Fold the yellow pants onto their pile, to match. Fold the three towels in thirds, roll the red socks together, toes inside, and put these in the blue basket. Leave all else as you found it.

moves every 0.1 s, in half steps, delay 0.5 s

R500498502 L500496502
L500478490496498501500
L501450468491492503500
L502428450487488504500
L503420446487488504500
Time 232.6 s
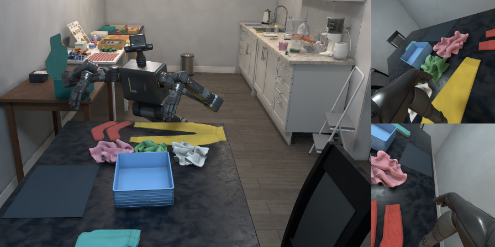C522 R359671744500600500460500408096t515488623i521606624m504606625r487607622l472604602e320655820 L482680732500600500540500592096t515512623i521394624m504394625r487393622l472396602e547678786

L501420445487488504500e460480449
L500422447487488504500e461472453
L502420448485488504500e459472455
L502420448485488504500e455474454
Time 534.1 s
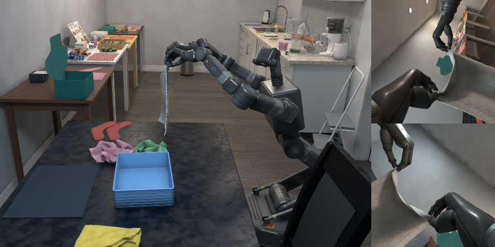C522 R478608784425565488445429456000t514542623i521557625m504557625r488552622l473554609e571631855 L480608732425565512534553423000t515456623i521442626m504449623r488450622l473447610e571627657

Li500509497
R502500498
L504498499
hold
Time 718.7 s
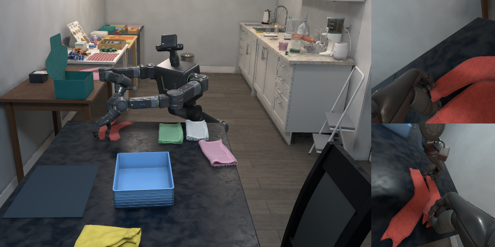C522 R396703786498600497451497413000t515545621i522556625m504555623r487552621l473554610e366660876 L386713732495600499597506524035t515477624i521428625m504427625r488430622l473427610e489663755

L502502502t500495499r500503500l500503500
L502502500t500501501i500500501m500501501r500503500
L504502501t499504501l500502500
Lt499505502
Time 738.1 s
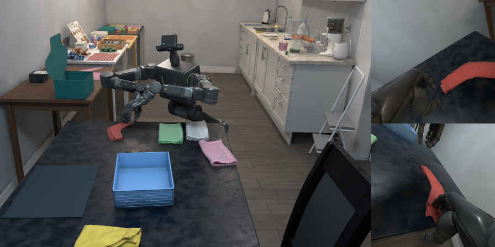C522 R418715796490598484447482417070t515504624i521589625m504590625r488589622l473591609e370668867 L429687734484598494593517531029t515475624i521431625m504431625r488431622l472429609e538653745

R505498507495500503500t500504500i500494500m500495500r500495500l499500498
R505500509493500503500t499504500m500495500l499498498
R505500509491500505500t499504500i500495500m500495500r500495500l499496498
R504500511491500505500t500504500i500496500m500495500l499499499
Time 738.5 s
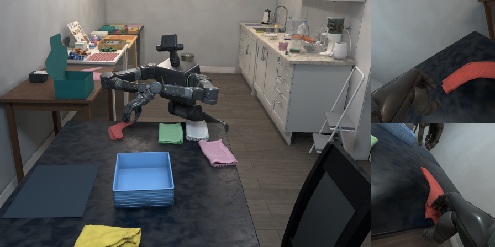C522 R419715797488597481448477418060t515510624i521584625m504585625r488584622l473583611e370669867 L429687734484598494593517531029t515475624i521431625m504431625r488431622l472429609e538653745

R507498509491500505500t500504500i500495500m500496500r499495500l500495500
R505498509493500507500t500504500i500496500m500496500e503500494
R505498509491500507500t500504500i500496500m500496500r500495500l500494500e503500494
R505498509491500505500t500504500i500496500m500496500
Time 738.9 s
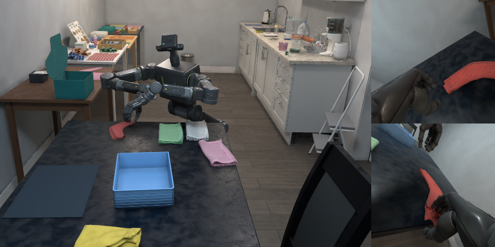C522 R420715798486596477448473419050t515515624i521579625m504580625r488579622l473581609e370670867 L429687734484598494593517531029t515475624i521431625m504431625r488431622l472429609e538653745

R504500511491500505500t500504500m500496500
R503498507t500505499m500499500r500496500l500496500
Rt500501500m500499500r500499500l500499500
Rt500504500i500498500m500499500r500496500l500496500
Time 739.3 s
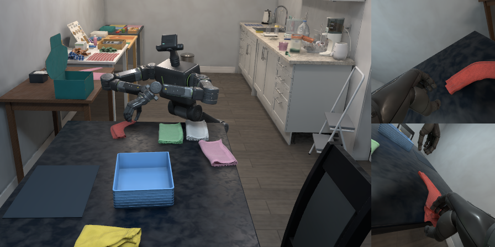C522 R421715799481594471450466421040t515519624i521574625m504575625r487574622l472576609e371671867 L429687734484598494593517531029t515475624i521431625m504431625r488431622l472429609e538653745

Rt501509498i500495499m500497499
Rt500501500i500499500m500500501r500499500l500499500
Rt500497500i500501500m500500501r500503500l501503500
Ri500503501
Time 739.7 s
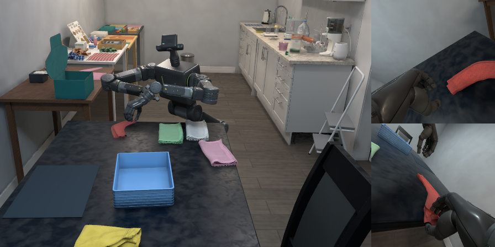C522 R421715800479592467451461422032t515524624i521571625m504572625r488569622l472572609e371672866 L429687734484598494593517531029t515475624i521431625m504431625r488431622l472429609e538653745

Rt500496501
Rl500501500
hold
Rt500501500i500498500m500498500r500499500l500499500
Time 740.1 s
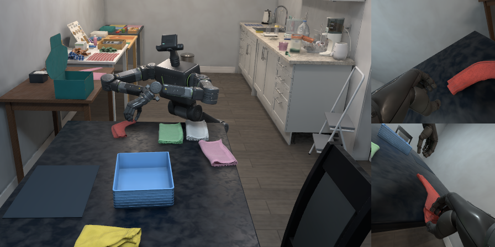C522 R421715800479592467451461422026t516529623i521568625m504570625r488567622l472570609e371672866 L429687734484598494593517531029t515475624i521431625m504431625r488431622l472429609e538653745

R498498500504500499500
R498496500507500497500t500502500r500496500l500496500
R498496500507500497500t500507499i500496499m500498499r500494500l500494500
R498496498509500495500t500501500i500499500r500498500l500498500
R496494497516500490500t500504499i500497499m500498499r500495500l500495500
R496492497520502487500t500500501i500499500m500499500r500501500l500501500
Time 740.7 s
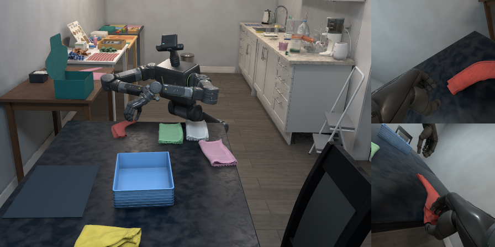C522 R421715800479592467451461422031t515523624i521570626m504570626r488570622l473572609e371672866 L429687734484598494593517531029t515475624i521431625m504431625r488431622l472429609e538653745

R496492497523502485500t500502500m500500501r500498500l500497500
R497492495521500485500t500505499i500497500m500499500r500499500e495478503
R497492495523500485500t500501500i500498500m500497500r500501500l500501500
R497492495521500485500t500503500m500499500r500498500l500499500
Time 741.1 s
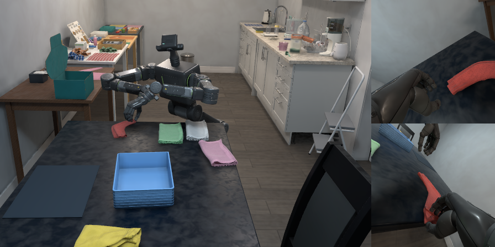C522 R421715799482595473450467420025t515527624i521568625m504568625r488566622l473568609e371671866 L429687734484598494593517531029t515475624i521431625m504431625r488431622l472429609e538653745

R497492495519500485500t500499500m500499500r500499500
R495494495518500487500t500503500i500496500m500496500r500497500l500497500
R495494495518500489500r500498500
R497496495516500490500t500503500i500496500m500496500r500497500l500497500
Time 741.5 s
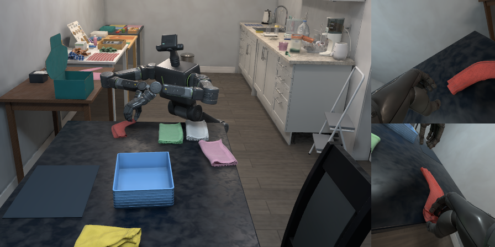C522 R420714799491599488447485417021t515530624i521566625m504567625r488564622l473565609e370667867 L429687734484598494593517531029t515475624i521431625m504431625r488431622l472429609e538653745

R497496495513500492500t499500500i500499500m500501500r500496500l500496500
R496496497511500492500t500504499i500498499m500499500r500496500l500496500
R496496497509500493500t500503500i500496500m500496500r500498500l500498500
R498496498509500493500r500498500l500498500
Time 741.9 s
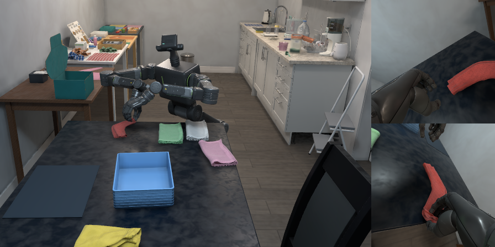C522 R420713798501600502446502416017t515531624i521563625m504564625r488562622l473564609e370665867 L429687734484598494593517531029t515475624i521431625m504431625r488431622l472429609e538653745

R498496498511500494500t500502500m500495500
R496496497513500492500t500501500i500499500m500499500r500496500l500496500
R495496495518500489500t500506498i500497499m500499499r500496500
R495496493521500485500t500502500i500498500m500499500r500501500l500501500e506492487
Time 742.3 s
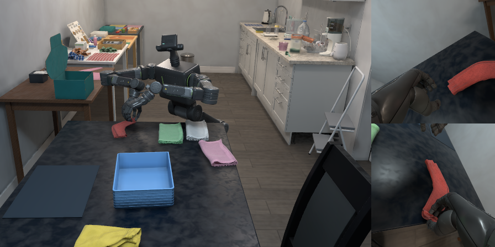C522 R419712797507599511446513417012t515534624i521560625m504562625r488558622l472560609e370664866 L429687734484598494593517531029t515475624i521431625m504431625r488431622l472429609e538653745

R495496493523500483500t500502500r500498500l500498500
R495496493523500483500t500505499i499496499m500498500r500498500
R495496493525500484500t500499500i500499500m500499500r500500499l501500500
R493496493525500486500t500504499i500497499m500499499r500497500l500497500
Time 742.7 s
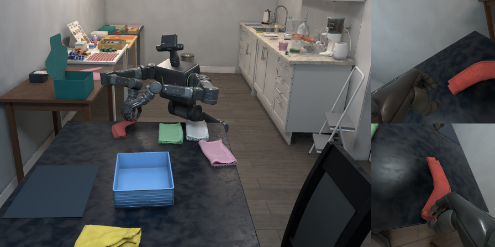C522 R419712797512597520447523418007t515536624i521558625m504557625r488555622l472557609e370663865 L429687734484598494593517531029t515475624i521431625m504431625r488431622l472429609e538653745

R493496493525500486500t500501500i500499500m500499500r500503500l500503500
R497496495518500487500r500503500l500503500
R498496500509500491500
Rt500502500
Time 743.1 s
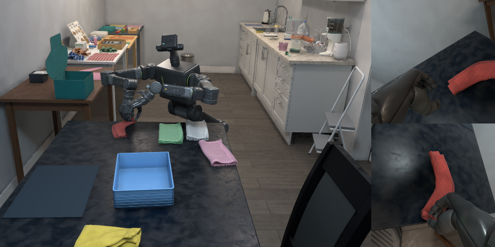C522 R418711796523591535451542423004t515538624i521556625m504557625r488553622l472555609e372662862 L429687734484598494593517531029t515475624i521431625m504431625r488431622l472429609e538653745

R500498502
hold
Rt500501500i500501499m500501500r500502500l500501500
R500498502491500507500
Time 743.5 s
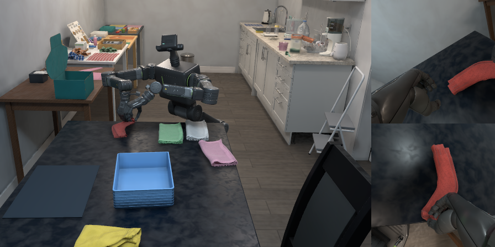C522 R418711794531582548456557431005t515537624i521556626m504556625r488555621l472558609e374663858 L429687734484598494593517531029t515475624i521431625m504431625r488431622l472429609e538653745

R500498502482500513500t499500500m500502500l500502500
R499496504475500516500t500499500i500502500m500502500r500502500l500502500
R499496504475498516500t500498499r500501500
R500498502473498516500t500497499i500503500m500502499r500502500l500503500
R500498500473500516500i500501501m500501500l500501500
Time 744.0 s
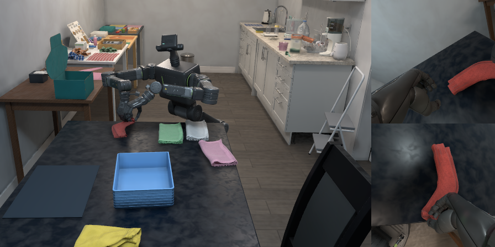C522 R418711794531582548456558431005t515537625i521557625m504557626r488557621l472559609e374663857 L429687734484598494593517531029t515475624i521431625m504431625r488431622l472429609e538653745

R498498500475500516500t500497500i500502500m500502500r500503500l500503500e493494515
R498498498479500515500t500497500i500502500m500503500r500503500l500503500
R496498497482500513500
R496500497482500511500t500498500i500502500m500502500r500502500l500502500
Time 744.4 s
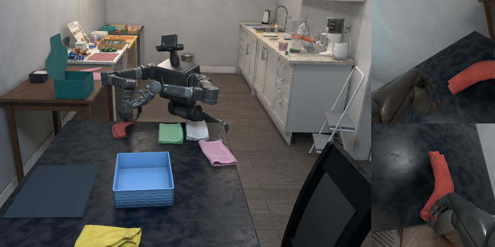C522 R417711794521592534451540423008t515536624i521559625m504559626r488559621l472561609e372662861 L429687734484598494593518531029t515475624i521431625m504431625r488431622l472429609e538653745

R494498497480500511500t500498500i500502500m500502500r500502500
R497498495480500511500t500497500i500503500m500503500r500503500l500502500
R497498495482500511500l500502500
R497498495486500510500t500497500i500503500m500502500r500502500l500503500
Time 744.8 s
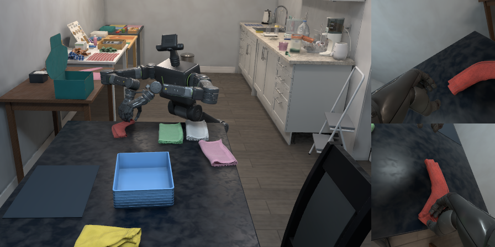C522 R417711793511598519448522417014t515532624i521561625m504562625r488562621l472564609e371661863 L429687734484598494593518531029t515475624i521431625m504431625r488431622l472429609e538652745

R495498495489500508500m500502500r500502500
R495498495489500508500t501498500i500503500m500503500r500502500l500503500
R495498495487500508500r500502500
R497498495487500506500
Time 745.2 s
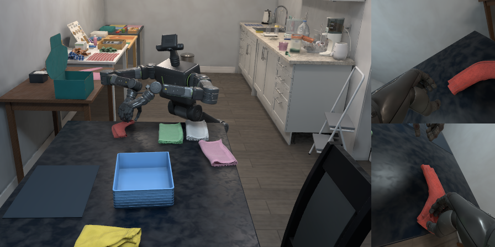C522 R415711791503600505447506415020t514529624i521564625m504564625r488565621l472566609e370662865 L429687734484598494593517531029t515475624i521431625m504431625r488431622l472429609e538653745

R498498498491500505500
hold
hold
hold
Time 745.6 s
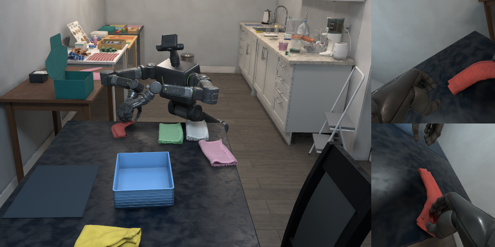C522 R414711789497600497447496415025t515527624i521567625m504567625r488567621l472570609e370663866 L429687734484598494593517531029t515475624i521431625m504431625r488431622l472429609e538653745

hold
R500498502511500494500r500498500l500498500e501488496
R499496504520500487500t500504500i500498500m500499500r500495500l500495500
R501494504525500484500t500500501i500499500r500499500l500499500
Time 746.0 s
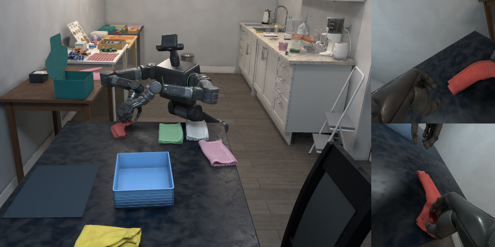C522 R414711788494600492447490416027t515526624i521568625m504568625r488568621l472570609e370664866 L429687734484598494593517531029t515475624i521431625m504431625r488431622l472429609e538653745

R503496507527500482500t500503500i500499500r500497500l500496500
R503496507527500482500t500499500i500499500m500499500r500502500l500502500
R501496506525502482500t500499500i500501500r500502500l500502500
R501496504521500485500i500501500
R501498504518500487500t500498500m500501500r500502500l500503500
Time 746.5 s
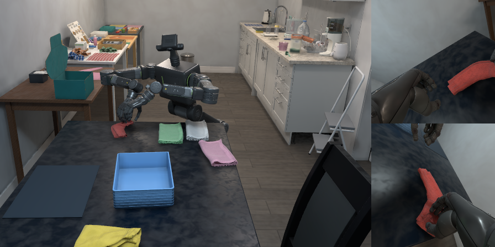C522 R414711789500600501447501415025t515528624i521567625m504568625r488565621l472567609e370662866 L429687734484598494593517531029t515475624i521431625m504431625r488431622l472429609e538653745

R503500507518500491500
R503502507518500491500t500498500i500501500m500502500r500502500
R503502505516500490500
R503502507514500490500t500498500i500502500l500501500
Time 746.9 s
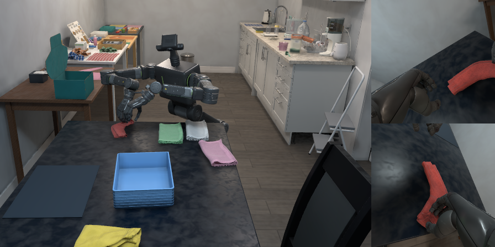C522 R415711790512597519448522418024t515527624i521567625m504567625r488567621l472569609e371661863 L429687734484598494593517531029t515475624i521431625m504431625r488431622l472429609e538653745

R506502513503500496500i500501500m500501500r500501500
R511500518493500505500i500501500m500501500r500501500l500502500e492496511
R513500522486500510500i500501500m500502500e489494516
R513500522484500510500t500499500i500502500r500501500e491496517
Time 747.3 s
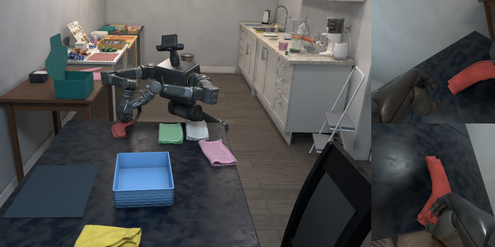C522 R415711791519593531450536421028t515526624i521568625m504568625r488569621l472571609e372662861 L429687734484598494593517531029t515475624i521431625m504431625r488431622l472429609e538653745

R513500522484500510500
R513502522484500510500m501501500
R513502522484500510500
R511502520482500511500
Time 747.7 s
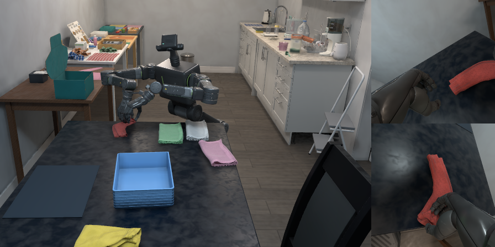C522 R417711793520593532450537422030t515524624i521569625m504569625r487570622l472572609e372662861 L429687734484598494593517531029t515475624i521431625m504431625r488431622l472429609e538653745

R511502518482500511500i500501501m500501501
R509502518482500511500
R509504518482500511500i500500501
R509506518480500513500i500499500
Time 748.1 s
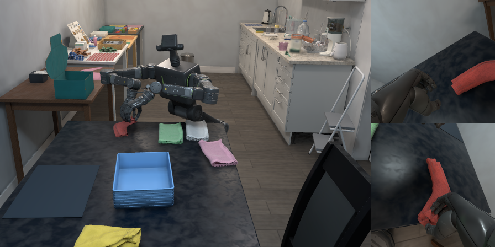C522 R419712797513597521448524418032t515523624i521571625m504571625r487571622l472573609e371661864 L429687734484598494593517531029t515475624i521431625m504431625r488431622l472429609e538653745

R508506513477500517500m499499500
R505508509473500518500
R505508507470500520500i500499499e501514496
R503510507469500519500i500499499e505514493
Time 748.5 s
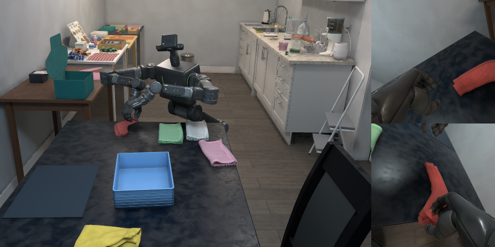C522 R421712800505600508447509416034t515523624i521572626m504572626r487571622l472573609e370662867 L429687734484598494593517531029t515475624i521431625m504431625r488431622l472429609e538653745

R503510507468500521500e506522491
R503510507470500520500i500499500e508528491
R503504505482500511500
R502502502
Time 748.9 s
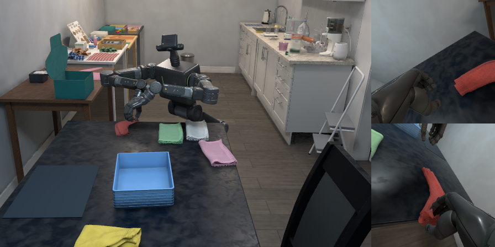C522 R422714801494599490447489416033t515523624i521571626m504571626r487571622l472573609e370665867 L429687734484598494593517531029t515475624i521431625m504431625r488431622l472429609e538653745

Rm501500500
Ri500501500
hold
R500498502502500498500t500499500r500501500l500501500
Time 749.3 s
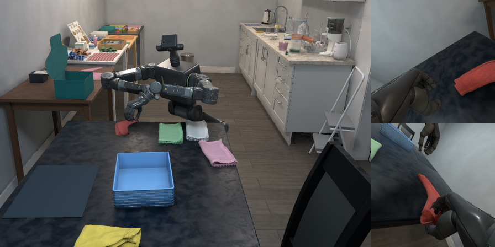C522 R422715801481594470450465421032t515523624i521571625m504571625r487571622l472573609e371669866 L429687734484598494593518531029t515475624i521431625m504431625r488431622l472429609e538653745

R498496500511500494500
R496492499522500487500i500501500m500501499
R496492497529500482500
R498490498530500480500t500499500r500501500
R498490498530500480500e495476505
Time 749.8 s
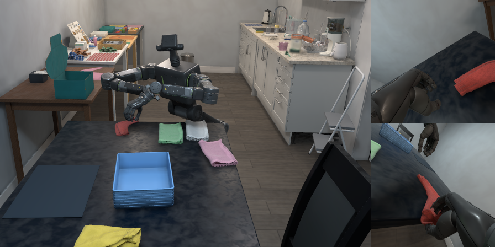C522 R422715801481593469450464421033t515523624i521571625m504571625r487571622l472573609e371670865 L429687734484598494593517531029t515475624i521431625m504431625r488431622l472429609e538653745

R498490498527500482500t500501500i500499500m500499501r500499500e498476502
R497488495523500485500t501505500i500498500m500501501r500495500l501496500
R495486493518500489500t500502500m500499501r500498500l501499500
R493484491514500490500t500503500r500496500l500496500
